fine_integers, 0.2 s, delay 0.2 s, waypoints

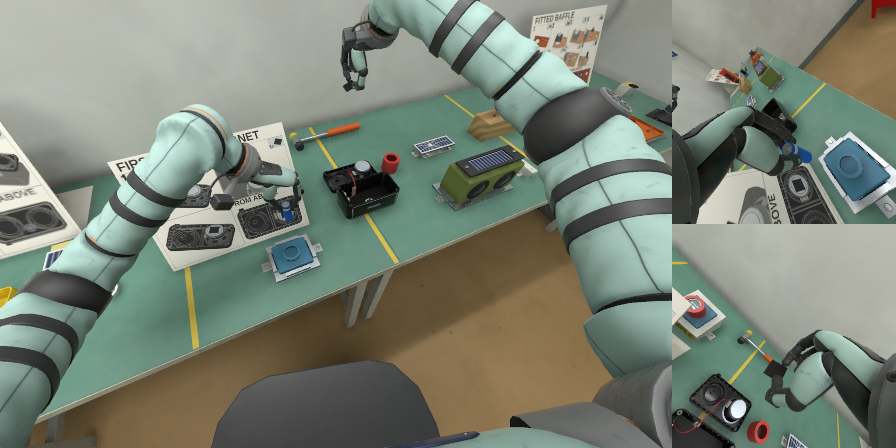R 675 -132 294, 3 1 -100, 96 26 3, 11, tips 15 23 91, 15 54 92, 5 38 54. L 474 30 162, 0 0 -100, -28 96 0, 12, tips 13 -25 104, 20 -49 106, 6 -49 105. Base. Head -8 47. Camera 142 -15 552, 57 -10 -82, -15 -99 2
67480,-13227,29392,18963,24843,397,1079,1517,2260,9081,1472,5437,9179,521,3762,5381,47433,3000,16209,-4509,31048,-14,1175,1338,-2455,10437,2022,-4892,10568,560,-4889,10479,0,0,0,-1476,8180

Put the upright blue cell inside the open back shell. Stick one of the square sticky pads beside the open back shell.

67497,-13155,29385,18892,24875,366,0,1419,2555,8943,1550,4957,8970,521,3665,5462,47452,3072,16208,-4435,31062,-45,0,1338,-3155,10237,1923,-4472,10443,546,-4630,10358,494,-3369,-326,-1470,8179
